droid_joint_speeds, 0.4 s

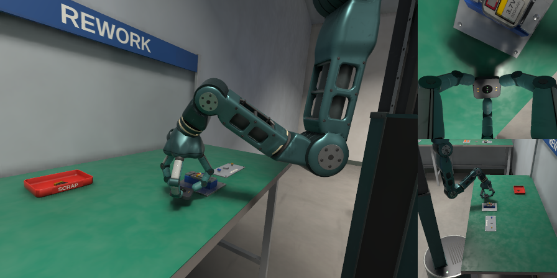R joints -11 -4 125 -25 -88 -146, 392 13 830, 0 0 -100, -87 49 0, 49, tips 0 -34 140, 28 16 138, -28 16 137. Torso joints 664. Base. Camera 270 466 1036, 14 -98 -15, -99 -15 7

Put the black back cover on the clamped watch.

[0.13, 0.08, 0.15, 0.01, -0.24, -0.10, 0.77, 0.000, 0.000, 0.000, 0.000, 0.000, 0.000, 0.000, 0.000, 0.000, 0.000, 0.000, 0.000, 0.000]
